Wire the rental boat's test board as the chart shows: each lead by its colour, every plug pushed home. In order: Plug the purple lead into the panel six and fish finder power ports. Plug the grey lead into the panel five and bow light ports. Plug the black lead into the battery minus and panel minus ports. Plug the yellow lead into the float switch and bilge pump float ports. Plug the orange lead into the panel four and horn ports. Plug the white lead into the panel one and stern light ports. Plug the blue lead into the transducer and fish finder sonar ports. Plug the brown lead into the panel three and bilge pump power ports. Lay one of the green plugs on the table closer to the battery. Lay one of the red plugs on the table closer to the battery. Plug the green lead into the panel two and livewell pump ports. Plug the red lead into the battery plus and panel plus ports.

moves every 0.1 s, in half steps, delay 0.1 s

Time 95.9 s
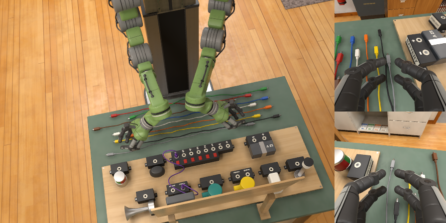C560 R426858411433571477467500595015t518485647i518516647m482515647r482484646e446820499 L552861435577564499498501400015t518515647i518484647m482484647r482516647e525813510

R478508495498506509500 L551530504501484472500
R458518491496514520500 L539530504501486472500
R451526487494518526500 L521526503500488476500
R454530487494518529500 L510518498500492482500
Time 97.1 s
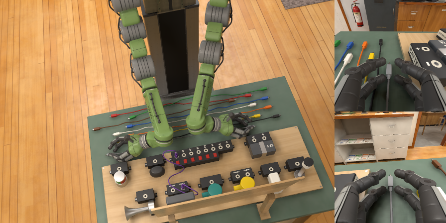C560 R411870407409540492491500600015t518485647i518516647m482515647r482484646e449821483 L560870432591541512513500401015t518515647i518484647m482484647r482516646e522814493

hold
Rt500503500i500497500m500497500r500502500 Lt500497500i500503500m500503500r500497500
Rt500505500i500495500m500495500r500505500 Lt500495500i500505500m500505500r500495500
Rm500495500 Lt500495500i500505500
Rt500505500i500495500m500495500r500505500 Lt500495500i500506500m500506500r500495500
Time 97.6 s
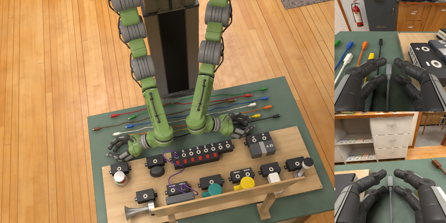C560 R411870407409541492491500600011t518487647i518514647m482514647r482486647e449821484 L560870431591541512513500401011t518513647i518486647m482484647r482514647e522814493

Rt500505500i500495500m500495500r500505500 Lt500495500i500506500m500507499r500495500
Rt500505500i500495500m500495500r500505500 Lt500495500i500506500m500507499r500495500
Rt500504500i500495500m500499500r500501500 Lt500495500i500506500m500508499r500495500
Rt500503498i500494497m500492496r500507497 Lt500495500i500506500m500508499r500495500
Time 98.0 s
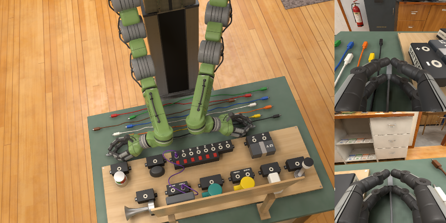C560 R411870407409541492491500600000t518493647i518508647m482510647r482490647e449821484 L560870432591541512513500401000t518507647i518492647m482487648r482508647e522814493

R502498501t500514492i500479488m500477487r500523488 Lt500494500i500507499m500503499r500500499
R504492501t500510495i500485492m500482492r500517492 L500494503t500495497i500508496m500508496r500494497
R507480501500500497500t500520489i500472483m500469482r500531482 L499484502499500502500t500482490i500526485m500527486r500475487
R510462503501494493500t500531479i500459467m500456466r500544466 L493466499498506509500t500470480i500542469m500542472r500460473
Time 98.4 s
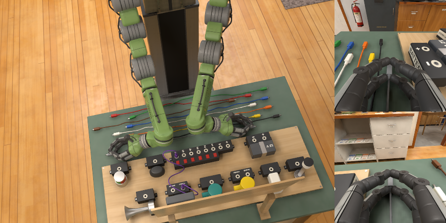C560 R411869407409541492491499600000t518495646i518506646m482508646r482491647e449821484 L560869432591541512513501401000t518505648i518493649m482489648r482508647e522814493

R512448505502488486500t500532477i500456463m500454462r500546462 L489452504497512516500t500464473i500549457m500549460r500452460
R512442508503484481500r500546462 L488442505499516520500
R512440505503482479500t500531477 L489440504499518520500
R510450503503484481500 L492450501499516517500
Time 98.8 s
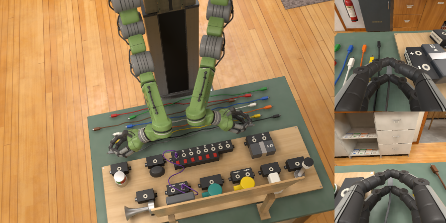C560 R414860407414550485483499598000t518497645i518505645m482507646r482492646e448821491 L557860431586550504505500400000t518503646i518494648m482491647r482506647e524813502

R507464501503488487500 L493464499500512513500
R506482500504494493500 L497480497501506508500
L500494500
hold
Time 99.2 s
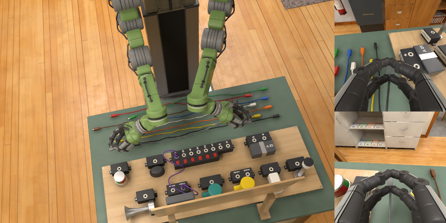C560 R416852407422559479473499596000t518497645i518506645m482507646r482492646e446819495 L556853431580559496495499400000t518503646i518494648m482491647r482506647e525812508

hold
hold
hold
hold
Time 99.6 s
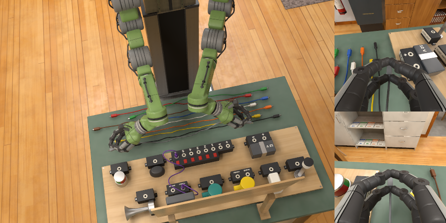C560 R416852407422559479474499596000t518497645i518506645m482507646r482492646e446819495 L556853431580559496495500400000t518503646i518494648m482491647r482506647e525812508

hold
hold
hold
hold
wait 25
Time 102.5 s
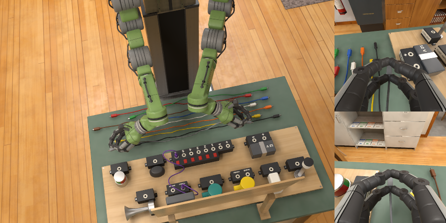C560 R416853407422559479474499596000t518497645i518506645m482507646r482492646e446819495 L556853431580559496496500400000t518503646i518494648m482491647r482506647e525812508

hold
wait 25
R494482500497504495500 L493482499497496503500
R488462498495508490500 L484462497494492508500
R481440492493512484500 L471442491490486515500
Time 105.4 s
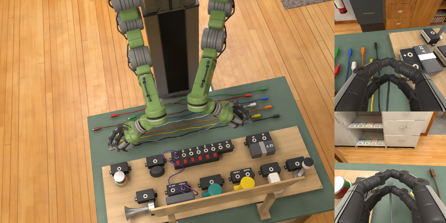C560 R415850407423561480476501597000t518497645i518506645m482507646r482492646e446819495 L555850430580560497497498400000t518503646i518494648m482491647r482506647e525811507

R475426486491516477500 L462428483486482520500
R470418474489522470500 L455418469481476526500
R467420461489526464500 L449420459477472533500
R469428450487528460500 L443430446474468536500
